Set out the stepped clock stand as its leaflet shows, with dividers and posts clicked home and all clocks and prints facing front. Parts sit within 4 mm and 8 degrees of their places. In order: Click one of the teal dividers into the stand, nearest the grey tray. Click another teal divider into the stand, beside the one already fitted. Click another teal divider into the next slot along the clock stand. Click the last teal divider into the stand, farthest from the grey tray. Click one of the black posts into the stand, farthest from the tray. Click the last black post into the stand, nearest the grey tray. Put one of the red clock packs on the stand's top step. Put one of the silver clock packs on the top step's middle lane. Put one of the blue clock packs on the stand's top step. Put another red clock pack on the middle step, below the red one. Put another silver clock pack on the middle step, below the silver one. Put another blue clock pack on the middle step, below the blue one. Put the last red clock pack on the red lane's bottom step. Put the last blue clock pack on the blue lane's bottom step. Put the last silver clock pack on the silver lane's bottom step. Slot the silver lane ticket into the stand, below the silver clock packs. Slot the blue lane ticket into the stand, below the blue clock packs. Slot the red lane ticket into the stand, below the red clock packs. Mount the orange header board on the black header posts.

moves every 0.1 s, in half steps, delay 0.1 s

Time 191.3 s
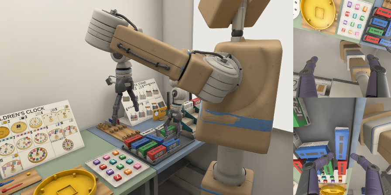C517 R528638520481596482567500426044t500470646i500530646e575544566 L478577445500600500549500587126t500575646i500426647e476499393

hold
R502498501
R501498502
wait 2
R500510500
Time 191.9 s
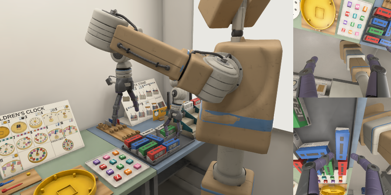C517 R528638520481596482567499426044t500470646i500530646e576544566 L478577445500600500549500587126t500575646i500426647e476499393

R499522502
R502524501501502502500
R502518499
R502516499500500500500
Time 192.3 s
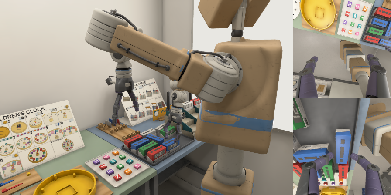C517 R528643520480596482567500425044t500470646i500530646e576546566 L478577445500600500549500587126t500575646i500426647e476499393

R502518499
R501516498
R501514498
R502508499
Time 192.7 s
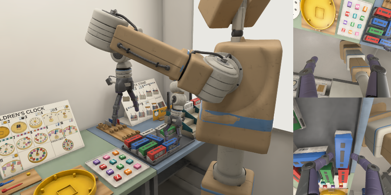C517 R528647521480596482567500426044t500470646i500530646e576549565 L478577445500600500549500587126t500575646i500426647e476499393

hold
hold
hold
Rt500504500i500495500
hold
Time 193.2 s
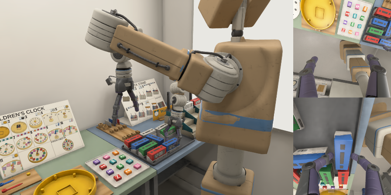C517 R528648521480596482567500425044t500470646i500530646e576550565 L478577445500600500549500587126t500575646i500426647e476499393

Rt500504500
Rt500504500i500500501
Rt500499500i500499500
Rt500504499i500492498
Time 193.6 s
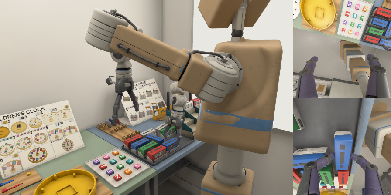C517 R528648521480596482567500425038t500474646i500528647e576550565 L478577445500600500549500587126t500575646i500426647e476499393

Rt500508498i500484495
Rt500512497i500481494
Ri500483495
Rt500513496i500483495
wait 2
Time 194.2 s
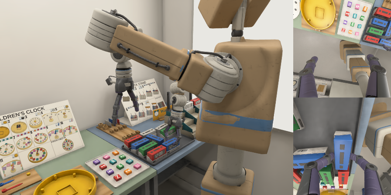C517 R528648521480596482567500425034t500474646i500525646e576550565 L478577445500600500549500587126t500575646i500426647e476499393

R502484499
R501468498
R501450498
R503434497
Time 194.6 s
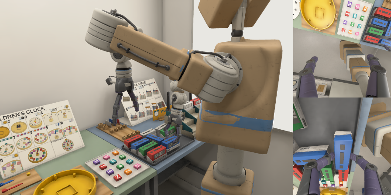C517 R528642521480596482567500425034t500475645i500525646e576547566 L478577446500600500549500587126t500575646i500426647e476499393

R502414499
R504402499e503438511
R523404508e519434515
R549416519502500501500
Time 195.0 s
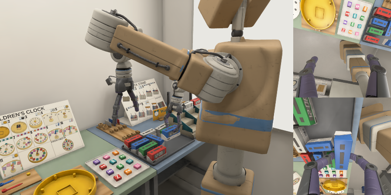C517 R530623522480596483567501425034t500475645i500525646e579534569 L478577445500600500549500587126t500575646i500426647e476499393

R574446534504498501500
R586474549504496501500
R582488565501498502500
R571492576501498502500
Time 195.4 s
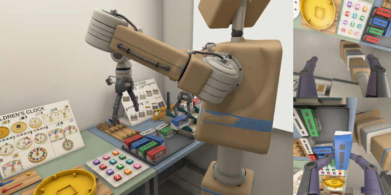C517 R544616530478596485568504426034t500475645i500525646e594530574 L478577445500600500549500587126t500575646i500426647e476499393

R554492586504498501500
R535490596504498501500
R515490601504498501500
R502492602504498501500
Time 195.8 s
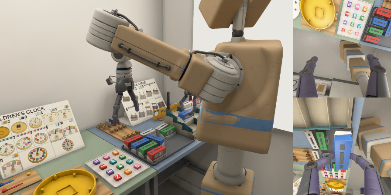C517 R554614553476596486569506428034t500475645i500525646e621530575 L478577446500600500549500587126t500575646i500426647e476500393

R492492603504498501500
R483492603504500501500e483488502
R475492597504500501500
R471492596505500503500
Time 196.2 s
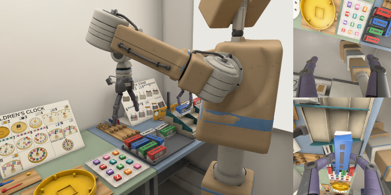C517 R551613576476596487569508428034t500475645i500525646e619529575 L478577446500600500549500587126t500575646i500426647e476499393

R473492586
R476492574504500501500
R481494555
R488496538504500501500
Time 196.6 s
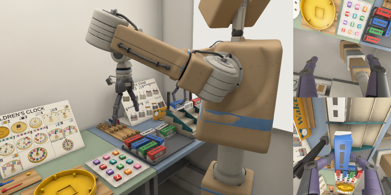C517 R546612592474596487569509429034t500475645i500525646e612528576 L478577446500600499549500587126t500575646i500426647e476499393

R494496517
hold
R501496496
hold
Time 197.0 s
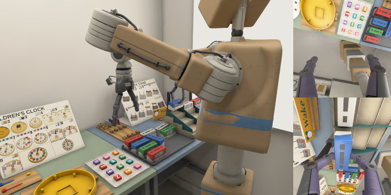C517 R545612596474596489569510429034t500475645i500525646e608528576 L478577446500600499549500587126t500575646i500426647e476499393

hold
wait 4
R502494494
hold
hold
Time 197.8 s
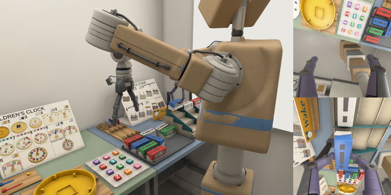C517 R545612596474596489569511429034t500475645i500525646e608528576 L478577446500600499549500587126t500575646i500426647e476499393

hold
R501512496
R502528499
R502534499
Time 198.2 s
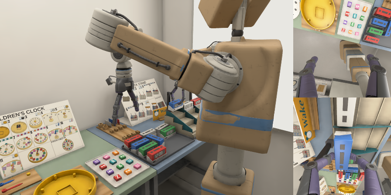C517 R545616596474596489569510429034t500475645i500525646e607529576 L478577446500600500549500587126t500575646i500426647e476499393

R501532496
R499522496
R501514496
R503512497
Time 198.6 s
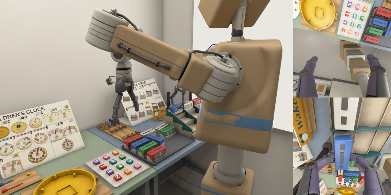C517 R545622596474596489569510429034t500475645i500525646e606532576 L478577446500600499549500587126t500575646i500426647e476499393

R501508496
R501502496
hold
hold
Rt500506498i500491498
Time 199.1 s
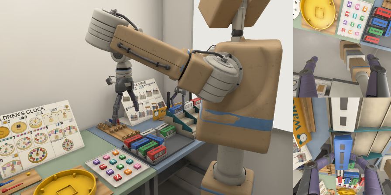C517 R545624596474596489569511429034t500474645i500525646e606533576 L478577446500600499549500587126t500575646i500426647e476499393

Rt500501500i500499500
Rt500498500i500502500
Rt500497500i500503500
hold
hold
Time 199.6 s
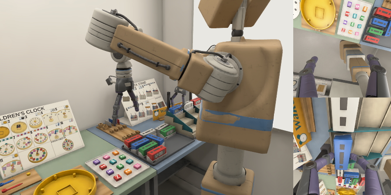C517 R545624596474596489569510429039t500471646i500527646e606533576 L478577446500600499549500587126t500575646i500426647e476499393

Ri500501500
Ri500501500
Rt500499500i500501500
hold
Ri500501500
R501486496
R501470496
R501450496
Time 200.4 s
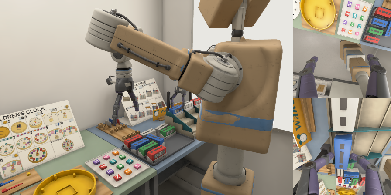C517 R545622596474596489569510429043t500470646i500529646e606532576 L478577446500600499549500587126t500575646i500426647e476499393

R501430496
R503428480
R505438448501500496500
R509460420
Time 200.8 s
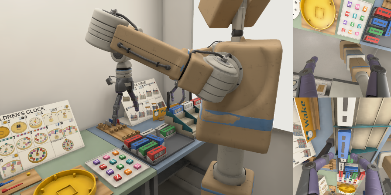C517 R545610595474596489569511429043t500470646i500530646e609528576 L478577446500600499549500587126t500575646i500426647e476499393

R513492402502500494500e523494500
R515512394500500494500e509496498
R514518392500500494500e499504502
R510518391500500494500
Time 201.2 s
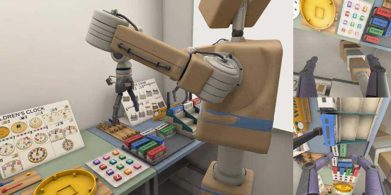C517 R548608573478597491569510429043t500470646i500530646e615526576 L478577445500600499549500587126t500575646i500426647e476499393

R505520394502500494500
R497522392502498494500
R489520394500500494500
R482522394500500492500e400504488
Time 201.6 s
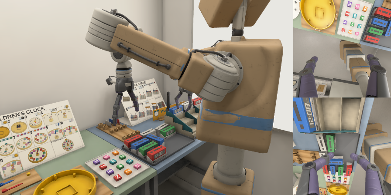C517 R548613550482598493570508429043t500470646i500530646e604528576 L478577446500600499549500587126t500575646i500426647e476499393

R477524399502500492500e389502481
R471524397502500492500
R464524400502500494500
R459526404504500493500
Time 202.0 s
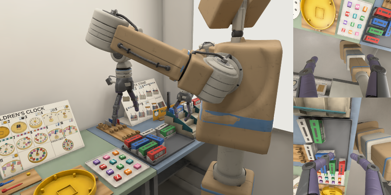C517 R543618531487599495570505429043t500470646i500530646e585529572 L478577446500600499549500587126t500575646i500426647e476499393

R452524409504500493500
R443524417502502492500
R430526426502502492500
R421526438503500495500e425514414
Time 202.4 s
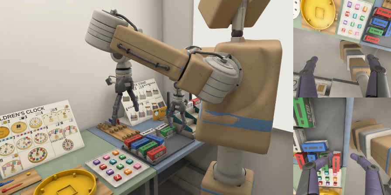C517 R532624512493600497570503428043t500470646i500530646e560534556 L478577445500600499549500587126t500575646i500426647e476499393

R416524451503500495500
R419524462503500495500
R429530471501500496500
R453532483
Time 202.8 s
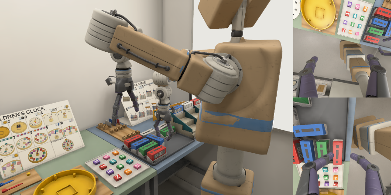C517 R513631500500600500569499428043t500470646i500530646e544538533 L477577445500600500549500587126t500575646i500426647e476499393

R481532495501500502500
R498526501
hold
hold
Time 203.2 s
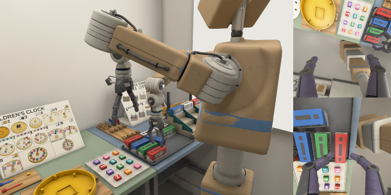C517 R508638498501600500569500428043t500470646i500530646e543542529 L478577445500600500549500587126t500575646i500426647e476499393

hold
R503498503500500500500
hold
hold
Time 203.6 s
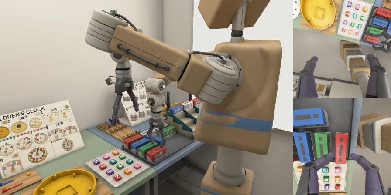C517 R508638498500600500569500428043t500470646i500530646e543542529 L478577445500600500549500587126t500575646i500426647e476499393

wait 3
R503498503
hold
hold
R504496501
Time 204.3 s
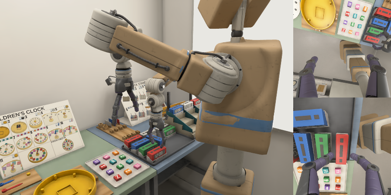C517 R508638499500600500569500428043t500470646i500530646e543542530 L478577445500600500549500587126t500575646i500426647e476499393

hold
R504498501
R502508501
R502522501
R502524501
R502520501
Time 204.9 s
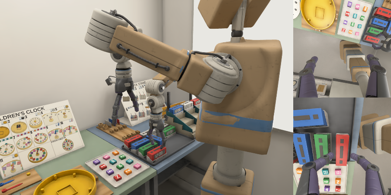C517 R508641499500600500569500428043t500470646i500530646e543544529 L478577445500600500549500587126t500575646i500426647e476499393

R502518499
R502516499
R502516499
R504516501
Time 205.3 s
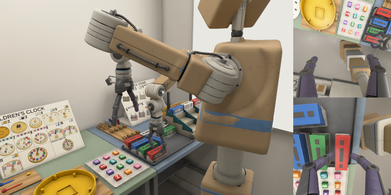C517 R508645499500600500569500428043t500470646i500530646e543547528 L478577445500600500549500587126t500575646i500426647e476499393

R504510501
hold
hold
Rt500503500i500497500
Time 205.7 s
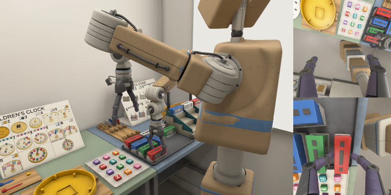C517 R508648499500600500569500428043t500470646i500530646e543549527 L478577445500600500549500587126t500575646i500426647e476499393

Rt500504500i500495500
hold
Rt500499500i500495500
Rt500501500i500498500
Rt500506499i500492498
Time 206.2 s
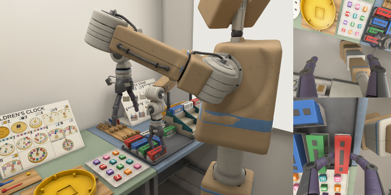C517 R508648499500600500569500428037t500472646i500526647e543549527 L478577445500600500549500587126t500575646i500426647e476499393

Rt500512497i500486495
Rt500513496i500483494
hold
Rt500512497i500482495
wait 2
R504484501
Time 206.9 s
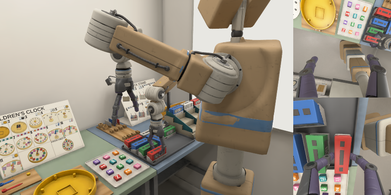C517 R508648499500600500569500428034t500474646i500524646e543549527 L478577445500600500549500587126t500575646i500426647e476499393

R504468501
R502448501500502500500
R502430499
R504410499e495438513
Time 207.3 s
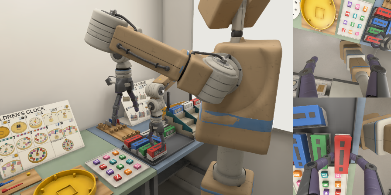C517 R508642499500600500569500428034t500474646i500524646e543545529 L478577445500600500549500587126t500575646i500426647e476499393

R505396503e496418514
R512396516e508414525 Le499500502
R526410534e520418534
R542442561500500500500e535442555
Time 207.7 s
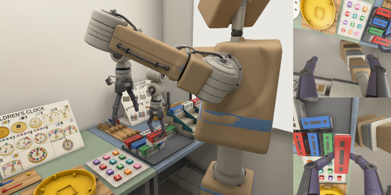C517 R508622501499600500569501427034t500474646i500524646e544529534 L477577445500600500549500587126t500575646i500426647e476499393

R557472583e551470575
R563490591500498500500
R564494593502498501500
R562494593
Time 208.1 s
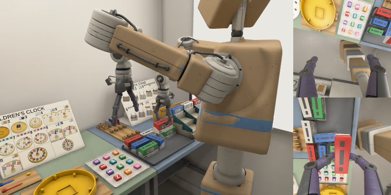C517 R520614519498600501569502428034t500474646i500524646e558520553 L478577445500600500549500587126t500575646i500426647e476499393

R561494592
R559494592502500501500
R559494592e579494547
R557494589502500501500e579492539
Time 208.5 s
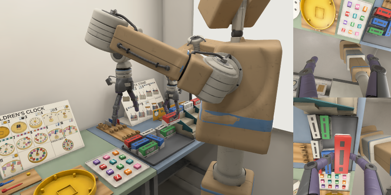C517 R532613537497600501569503428034t500474646i500524646e572519564 L478577445500600500549500587126t500575646i500426647e476499393

R557494589
R559494592504500501500
R562492589
R566492586
